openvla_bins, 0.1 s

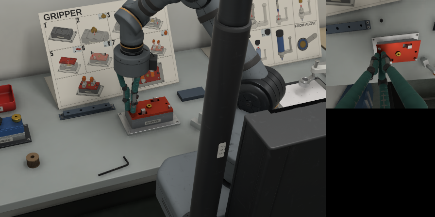R -95 -5 1426, -5 78 62, 53 -50 68, 8. Base. Camera 951, 5 -78 -62

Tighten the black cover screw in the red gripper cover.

128 128 128 128 128 128 44 128 128 128
